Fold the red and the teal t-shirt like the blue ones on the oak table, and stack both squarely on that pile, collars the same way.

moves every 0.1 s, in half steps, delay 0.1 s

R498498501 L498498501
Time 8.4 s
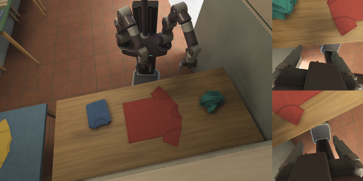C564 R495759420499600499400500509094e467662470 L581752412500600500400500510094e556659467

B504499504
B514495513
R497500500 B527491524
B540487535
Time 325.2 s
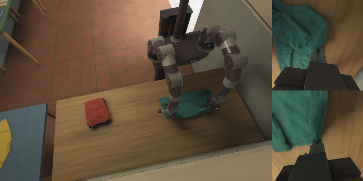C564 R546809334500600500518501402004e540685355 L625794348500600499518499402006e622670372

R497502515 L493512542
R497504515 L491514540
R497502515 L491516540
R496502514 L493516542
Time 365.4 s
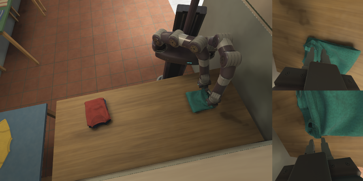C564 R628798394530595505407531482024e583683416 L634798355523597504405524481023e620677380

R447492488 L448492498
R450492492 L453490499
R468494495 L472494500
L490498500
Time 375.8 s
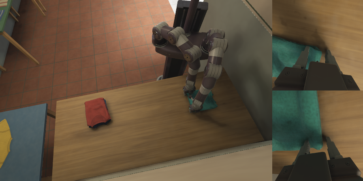C564 R597816388516599498403515481053e576692406 L602817349514599503403514481052e602694373

R497500502
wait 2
R497502502
R497506502
hold
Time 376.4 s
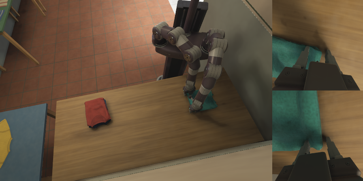C564 R597816388516599498403515481052e576693406 L602817349514599503403514481052e602695373

hold
R501504504500500500492 L502500503500500500492
R504504505500500500484 L505498503500500500484
R508504504 L505498503
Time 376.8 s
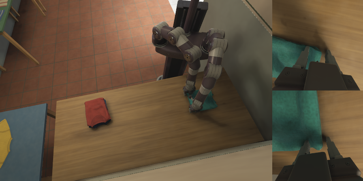C564 R597816388515599498403515481052e576693406 L603817349514599503403514481052e602695372

R507502502500500500492 L505498503500500500492
R507502505 L508498504
R505502503500500500490 L508500504500500500492
R505502503 L505500503
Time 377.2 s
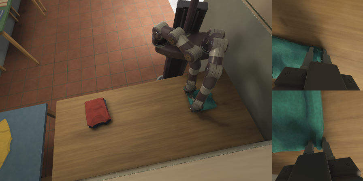C564 R599816388515599498403515481029e578693406 L604817349514599503403514481028e603694372

R505502503500500500492 L505498503500500500490
R507502505 L508498504
R507502505500500500493 L508500504500500500494
R507502505 L508500504
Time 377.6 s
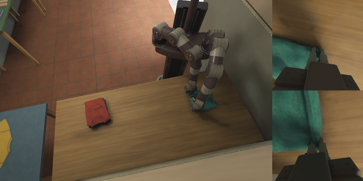C564 R600816388516599498403515481014e578693407 L605816350513599503403514481013e604694372

R505502506 L508500504
hold
hold
R500502503500500500495 L500500503499500498495
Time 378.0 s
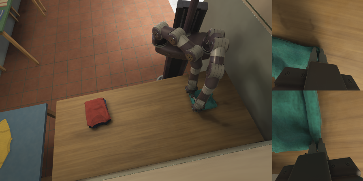C564 R601815389516599498403515481009e579693407 L607816350513599503403514481009e605693372

hold
hold
hold
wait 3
R501498504 L500496500
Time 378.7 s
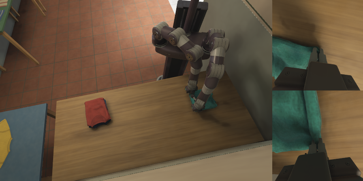C564 R601815388516599498403515482008e579693407 L607816350514599503403514481008e605693372

R504482505 L504480502500502500500
R507464505 L510462502
R509452505497502500500 L511452504500502497500
R509450505 L511450507500502497500
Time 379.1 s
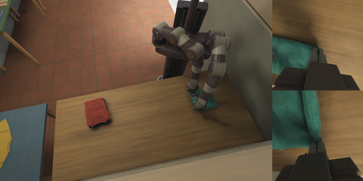C564 R602812389516599498403515482008e580689407 L608812350514599502403514482008e606689373

R508452507499502498500 L511450507
R507452505499504498500 L511452504502502499500
R507452505 L510452502
R507452505497502500500 L510450502500502497500
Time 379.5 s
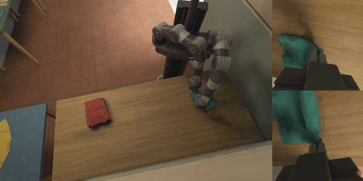C564 R605799389517599495403516484008e581679410 L611800351515599502402515484008e608679374

R502448503497498500500 L510446502500498497500
R497440500499494498500 L507440502500494500500
R494438499500494500500 L504438502500492500500
R493438501500494500500 L501436502502492499500
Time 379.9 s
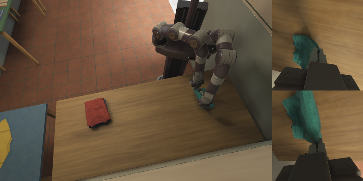C564 R606789389517598494403516482008e579668412 L613790350515599502403515482008e609669377

R494438499500494500500 L504436502502494499500
R494440499500492500500 L504438502500494500500
R494438499498492501500 L504438502500492500500
R493438498497492500500 L503438500500492500500
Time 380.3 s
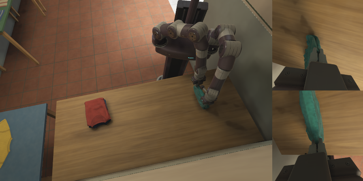C564 R605773388517598495404516476008e575656415 L614774350515599503404516476008e611658382

R481446495498490501500 L493442498501490502500
R470452488498488501500 L485450497502488503500
R465454485498486501500 L482454494501486504500
R466456486498486504500 L482454494500486503500
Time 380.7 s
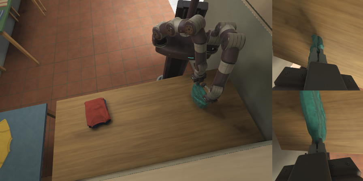C564 R600762386517598495406515468008e569647419 L613763349513599505406514468008e612650387

R466456486498486504500 L482454494500486503500
R467454488497486502500 L482454497501486504500
R466452486497486502500 L483454495501486504500
R466454486498486504500 L482454494500486503500
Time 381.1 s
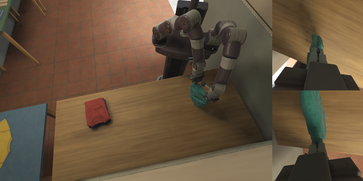C564 R594753383516599495410513459008e562640421 L610754347510599506409512460007e612645390

R466454486498486504500 L482454494500484503500
R463458486497486502500 L481456495501484504500
R458468483497484502500 L475466497499484506500
R451480480497480505500 L469478497498482507500
